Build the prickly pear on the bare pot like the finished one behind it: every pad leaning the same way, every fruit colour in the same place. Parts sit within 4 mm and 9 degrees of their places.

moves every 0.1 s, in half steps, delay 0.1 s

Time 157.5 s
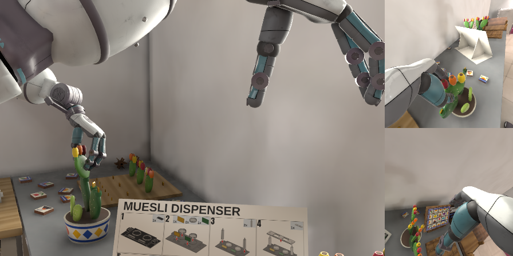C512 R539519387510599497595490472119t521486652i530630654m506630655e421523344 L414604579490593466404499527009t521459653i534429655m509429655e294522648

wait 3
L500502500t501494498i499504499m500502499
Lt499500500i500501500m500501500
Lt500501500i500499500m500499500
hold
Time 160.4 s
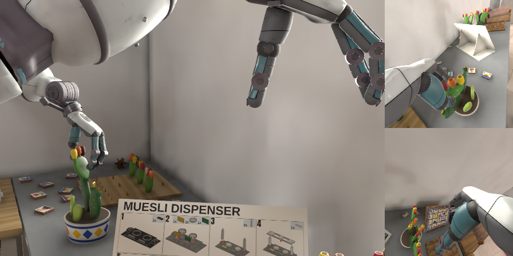C512 R539519387510599497596490472119t521486652i530630654m506630655e421523344 L414602578492597477404499527033t522469654i534416655m509415655e294521649

L500450500i500499499
L499436498
L498434500
L501434502e491476502
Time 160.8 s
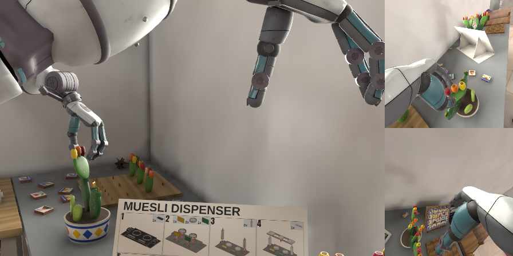C512 R539519387510599497595490472119t521486652i530630654m506630655e421523344 L414590578492597477404499527034t521469654i534415654m509415655e292518649

L502442509
L507458529
L512480552500498500500
L519496581
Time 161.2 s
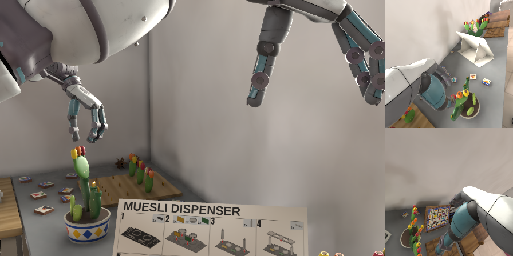C512 R539519386510599497596490472119t521486652i530630654m506630655e421523344 L415580583492597477404499527034t522469654i534415654m509415655e290515649

L524510603500496498500
L526526618502494499500
L527536624502492500500
L524540626504490499500
